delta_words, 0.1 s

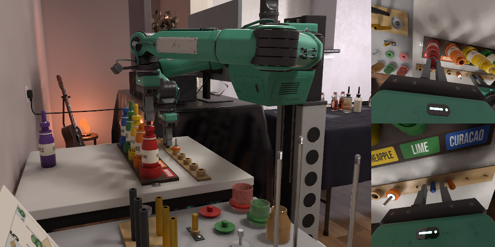R -76 335 1301, 0 100 0, -34 0 94, 33. L -112 173 974, 0 100 0, -34 0 94, 13. Base. Camera 368, 0 20 98, 100 1 0

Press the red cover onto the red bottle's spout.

R right 0 tipaway 0 L down 16 tipaway 0 close 13 B500500500
